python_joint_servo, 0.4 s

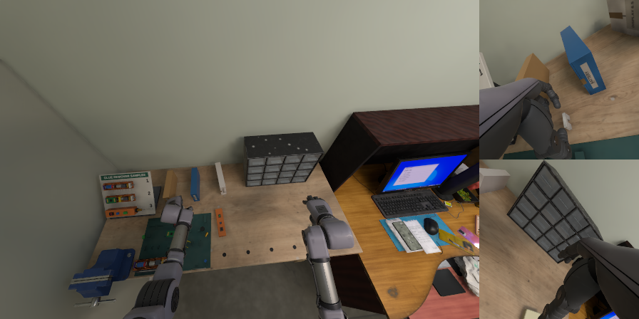R joints -6 6 121 -7 -73 0, 445 -337 1108, 8 -22 -97, 100 -2 9, 96, tips 15 -12 123, 26 105 124, 5 106 125, -16 106 122, -40 102 103. L joints 26 -1 42 -22 -35 33, 608 292 909, 0 0 -100, -95 -32 0, 22, tips 16 -21 108, 23 -72 109, 5 -43 74, -11 -40 66, -27 -38 59. Torso joints 698. Base. Camera 235 -7 1804, 61 -6 -79, -9 -100 0
right.servo_j([-0.109, 0.105, 2.110, -0.128, -1.270, 0.001])
right.gripper.move(0.096)
right.move_thumb(0.015, -0.012, 0.123)
right.move_index(0.026, 0.105, 0.124)
right.move_middle(0.005, 0.106, 0.125)
right.move_ring(-0.016, 0.106, 0.122)
right.move_little(-0.040, 0.102, 0.103)
left.servo_j([0.458, -0.017, 0.738, -0.379, -0.610, 0.573])
left.gripper.move(0.022)
left.move_thumb(0.016, -0.021, 0.108)
left.move_index(0.023, -0.072, 0.109)
left.move_middle(0.005, -0.043, 0.074)
left.move_ring(-0.011, -0.040, 0.066)
left.move_little(-0.027, -0.038, 0.059)
torso.move(0.698)
base.move(0.000, 0.000, 0.000)

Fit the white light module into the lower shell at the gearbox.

right.servo_j([-0.108, 0.106, 2.110, -0.128, -1.270, 0.001])
left.servo_j([0.479, -0.014, 0.678, -0.400, -0.572, 0.599])
left.move_ring(-0.012, -0.041, 0.066)
